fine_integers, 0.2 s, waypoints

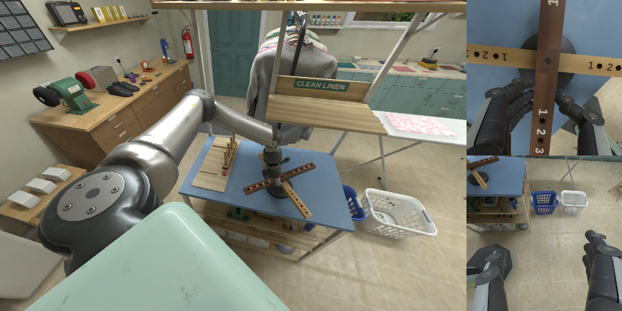R 308 -574 1181, 63 27 -73, 49 -86 11, 126, tips 0 -75 145, 23 74 147, 0 74 147, -23 74 147. L 602 217 942, 22 -7 -97, -41 -91 -3, 28, tips 0 23 144, 23 -22 147, 0 -22 146, -23 -22 147. Base. Head 42 46. Camera 114 52 1614, 52 47 -72, 67 -74 0
30832,-57420,118061,-27333,-7889,-11090,12610,0,-7530,14509,2303,7363,14674,0,7363,14674,-2303,7363,14674,60178,21666,94239,30289,-6490,3641,2764,0,2332,14441,2303,-2190,14668,0,-2201,14610,-2303,-2224,14651,0,0,0,7334,7994

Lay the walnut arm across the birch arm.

30804,-57399,118080,-27336,-7899,-11107,12610,0,-7528,14510,2303,7360,14675,0,7360,14675,-2303,7360,14675,60214,21646,93773,30274,-6480,3696,1319,0,-576,13138,2303,-415,14069,0,-314,13921,-2303,-515,14122,2,-2,-3,7323,7995
